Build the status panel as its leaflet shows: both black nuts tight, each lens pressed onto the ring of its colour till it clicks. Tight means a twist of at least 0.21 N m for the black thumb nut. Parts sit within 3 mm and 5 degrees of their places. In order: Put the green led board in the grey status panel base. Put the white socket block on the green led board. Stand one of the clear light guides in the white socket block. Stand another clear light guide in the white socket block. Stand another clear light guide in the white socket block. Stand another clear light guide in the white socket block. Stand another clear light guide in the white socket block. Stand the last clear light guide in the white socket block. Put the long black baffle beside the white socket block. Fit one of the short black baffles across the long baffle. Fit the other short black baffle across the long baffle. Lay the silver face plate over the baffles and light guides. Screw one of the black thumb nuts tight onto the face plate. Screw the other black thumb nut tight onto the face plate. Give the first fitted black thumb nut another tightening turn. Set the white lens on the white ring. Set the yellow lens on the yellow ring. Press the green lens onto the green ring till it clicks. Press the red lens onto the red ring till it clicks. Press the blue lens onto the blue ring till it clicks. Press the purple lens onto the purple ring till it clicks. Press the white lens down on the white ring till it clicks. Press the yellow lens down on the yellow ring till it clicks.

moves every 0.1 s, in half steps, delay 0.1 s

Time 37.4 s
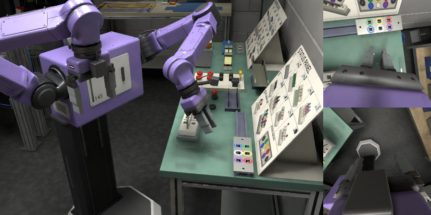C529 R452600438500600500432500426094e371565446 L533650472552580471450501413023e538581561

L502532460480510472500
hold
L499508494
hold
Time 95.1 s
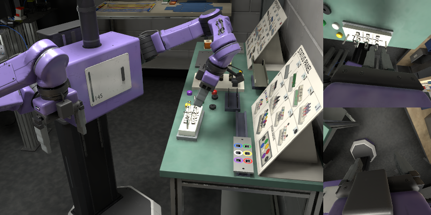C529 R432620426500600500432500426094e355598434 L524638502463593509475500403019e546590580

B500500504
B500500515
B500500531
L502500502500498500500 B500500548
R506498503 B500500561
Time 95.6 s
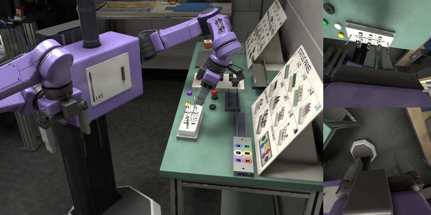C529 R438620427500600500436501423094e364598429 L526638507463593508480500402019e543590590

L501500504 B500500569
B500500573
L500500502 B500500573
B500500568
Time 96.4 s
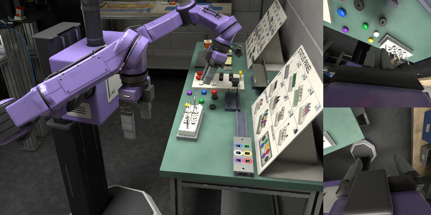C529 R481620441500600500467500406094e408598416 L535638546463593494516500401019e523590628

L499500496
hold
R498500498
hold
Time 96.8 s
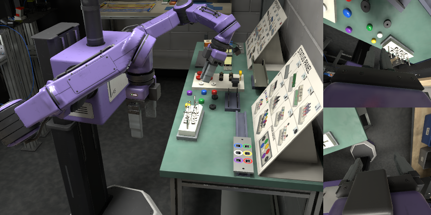C529 R482620441500600500468500405094e409598416 L535638547463593493517500402019e522590628

hold
L509502497500492498500
R500500500 L517506493501480494500
L536512488504462488500
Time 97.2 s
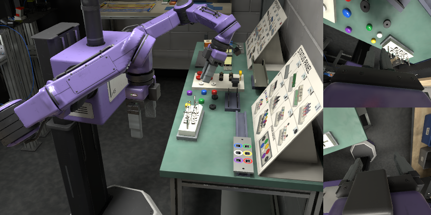C529 R482620441500600500468500405094e409598416 L535638547463593493519500402019e522590628

L552518482505444483503
L566522480509430479500
L573524477510424477493
L577526478514420478500e502486478
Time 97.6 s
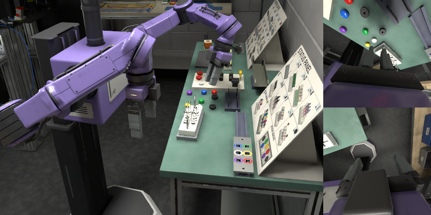C529 R482620441500600500468500405094e409598416 L543641545474596487546501411022e522588628

L579526478516418478500e503484470
L578526480520416479500e505480456
L578526482521416481500
L574524484521418485500
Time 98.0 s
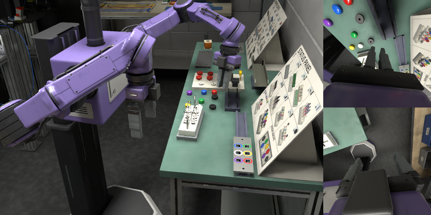C529 R482620441500600500468500405094e409598416 L555645542490599489579501439015e523585622

L569522485520424487503
L557518487518436491500
L542514491513452492496
L525508494509470495500
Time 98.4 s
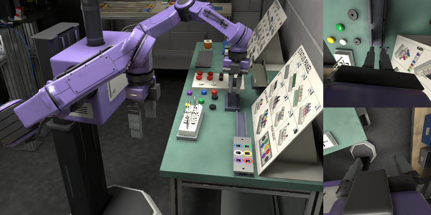C529 R482620441500600500468500405094e409598416 L565648539498600497596501473017e523582612

hold
hold
hold
hold
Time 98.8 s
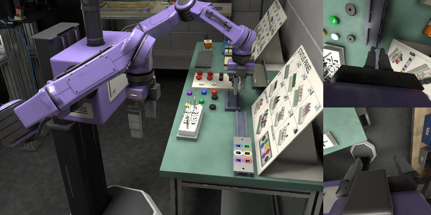C529 R482620441500600500468500405094e409598416 L567649539500600500599500483014e523582610

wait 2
L500514500
L500528500
L500548500e512524500
L500556500
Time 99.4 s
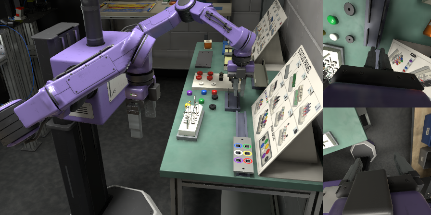C529 R482620441500600500468500405094e409598416 L567652539500600500599500483014e524583609

L500550500
L498538500
hold
L498510500
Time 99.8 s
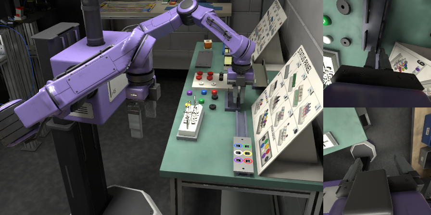C529 R482620441500600500468500405094e409598416 L567659539500600500599500483014e525586609

hold
hold
hold
L500500500500500500486
hold
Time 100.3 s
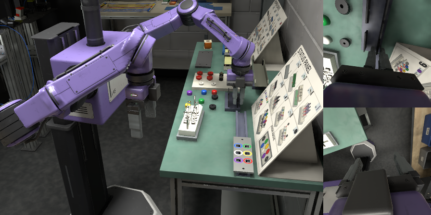C529 R482620441500600500468500405094e409598416 L567659539500600500599500483014e526586609

hold
hold
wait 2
L500492500
L500484502
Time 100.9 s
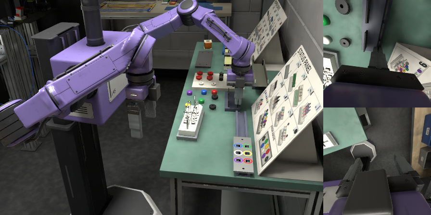C529 R482620441500600500468500405094e409598416 L567659539500600500599500483002e526586609

L500470500
L498458500
L493444495
L484430487
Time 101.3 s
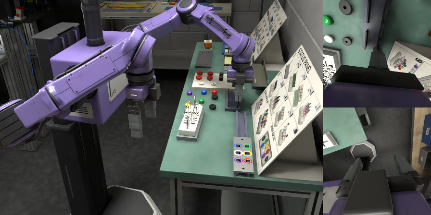C529 R482620441500600500468500405094e409598416 L567654539500600500599500483002e524584610

L466416474e482464489
L448404461500502500500e477456482
L429400448e474452475
L419400440502504502500
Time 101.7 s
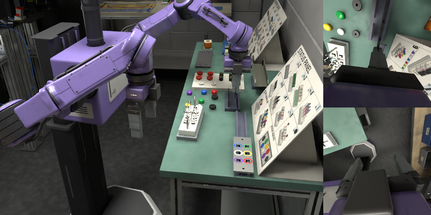C529 R482620441500600500468500405094e409598416 L561640534501600500598499482002e521577608

L408410432502504502500
L399424425502506502500
L392448418
L386470415500506500500e469470442
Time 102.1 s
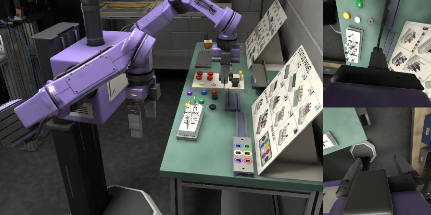C529 R482620441500600500468500405094e409598416 L546628522500600501598500480002e516569600

L383496412e475480439
L380518414500506500500
L386534417
L393542422500506502500
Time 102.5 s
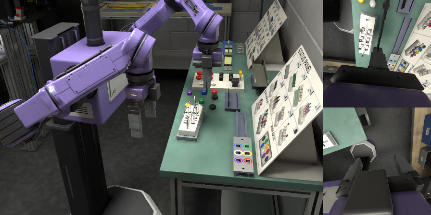C529 R482620441500600500468500405094e409598416 L528629509500600501597500477002e512566590

L413538435
L435532451
L462520472
hold
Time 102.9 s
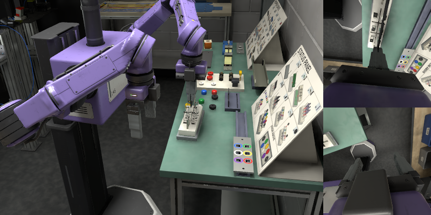C529 R482620441500600500468500405094e409598416 L517634500500600501597501476002e509566582

hold
hold
hold
L498514500502502498500
L498528500
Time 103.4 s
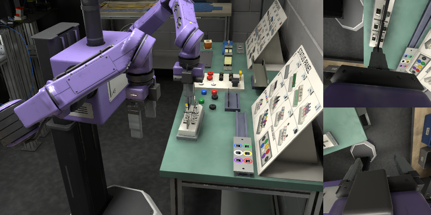C529 R482620441500600500468500405094e409598416 L516634499499600501597501476002e509566582

L496546499505502497500e507516485
L496554497505500497500e509520481
L498550498
L500538498502500498500
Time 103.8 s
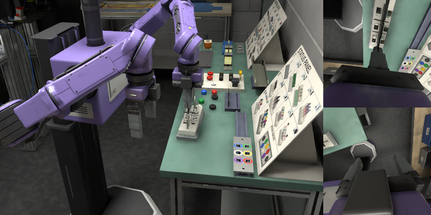C529 R482620441500600500468500405094e409598416 L516641499501600503597500475002e510569579

L500524500
hold
hold
hold
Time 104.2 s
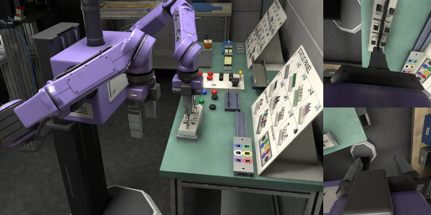C529 R482620441500600500468500405094e409598416 L516645499501600504597500475002e511570578

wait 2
L500502500
L500506500
L500510500
L500514502
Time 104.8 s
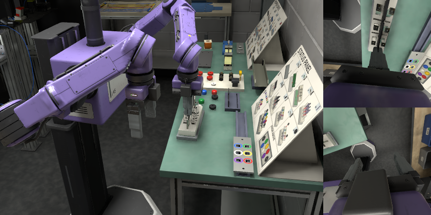C529 R482620441500600500468500405094e409598416 L516646499501600504597500475002e511570578

L500516502
L500516502
L502516502
L502514502
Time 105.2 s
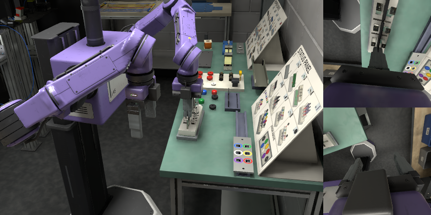C529 R482620441500600500468500405094e409598416 L516648499501600504597500475002e511571578

L502514502
L500514502
L500512502
hold
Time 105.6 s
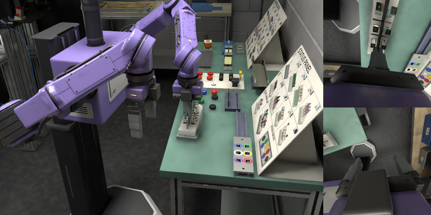C529 R482620441500600500468500405094e409598416 L516650499501600504597500475002e512571578

hold
hold
L500500500
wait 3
L500502500
L500504500
L500506498
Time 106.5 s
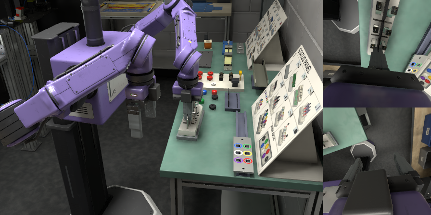C529 R482620441500600500468500405094e409598416 L516651499501600504597500475002e512572578

L500506498
L501504496498500500500
L500504498
hold
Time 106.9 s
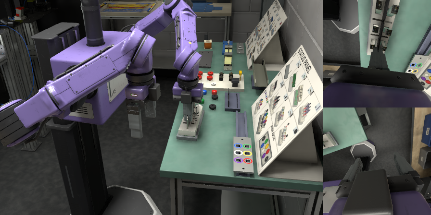C529 R482620441500600500468500405094e409598416 L516652499501600504597500475002e512572577

L500504498496500499500
L500506498496500501500
L500506498494500501500
L500506498
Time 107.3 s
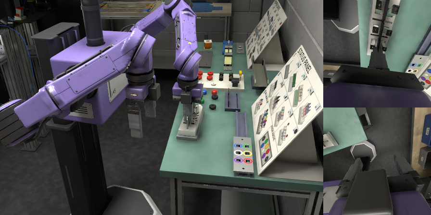C529 R482620441500600500468500405094e409598416 L516652499501600502597499475002e512572578

hold
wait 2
L500500498500500500500
hold
hold
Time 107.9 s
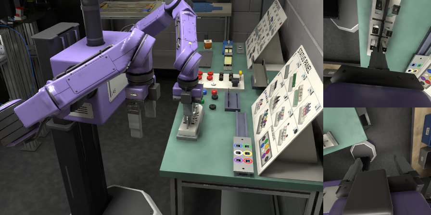C529 R482620441500600500468500405094e409598416 L516653499501600501597499475002e513572578

hold
L500500500500500500500
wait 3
L500500500500500500514
L500500500500500500507
hold
hold
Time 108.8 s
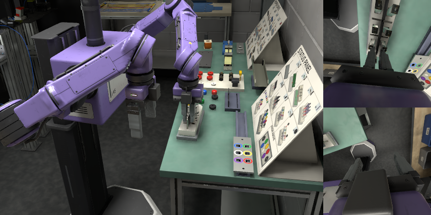C529 R482620441500600500468500405094e409598416 L516653499501600501597499475007e513572578

hold
hold
hold
hold
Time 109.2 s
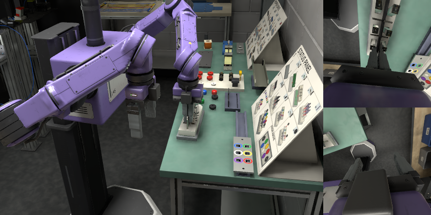C529 R482620441500600500468500405094e409598416 L516653499501600501597500475007e513572578

hold
hold
hold
hold
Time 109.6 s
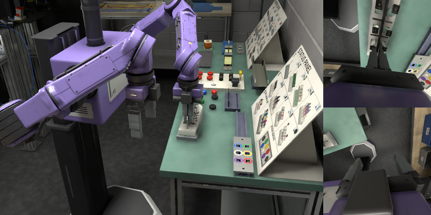C529 R482620441500600500468500405094e409598416 L516653499501600501597500475007e513572578

hold
hold
hold
hold
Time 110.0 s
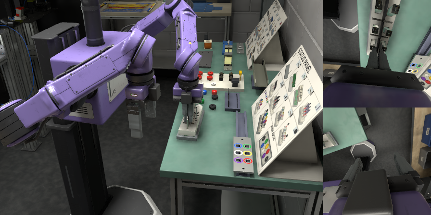C529 R482620441500600500468500405094e409598416 L516653499501600501597500475007e513572578

L500498500
L500494500498500500500
L500484500
L500460500
L500436500498500500500
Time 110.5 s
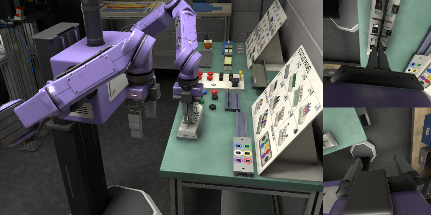C529 R482620441500600500468500405094e409598416 L516651499501600501597499475007e512571579

L502414502
L507406509
L522416528e494478538
L538434551500498502500
